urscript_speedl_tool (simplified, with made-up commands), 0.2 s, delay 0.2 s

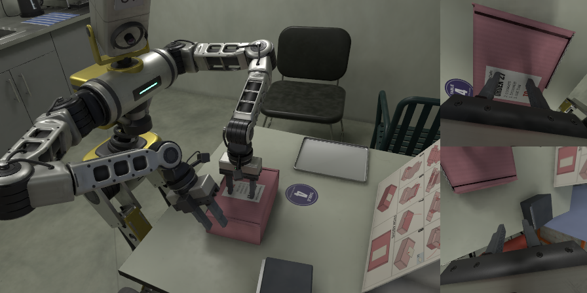R -47 610 554, 47 87 -16, 82 -50 -29, 36. L 23 684 736, 0 100 0, -94 0 34, 55. Base. Camera 1521, -3 58 82, 100 6 0

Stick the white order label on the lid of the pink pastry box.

right: speedl(in_tool([0.001, 0.004, -0.001, 0.00, 0.00, 0.00]), a=5)
right: rq_move(171)
left: speedl(in_tool([-0.055, -0.003, -0.044, 0.00, 0.00, 0.00]), a=5)
left: rq_move(126)
set_base([0.000, 0.000, 0.00])
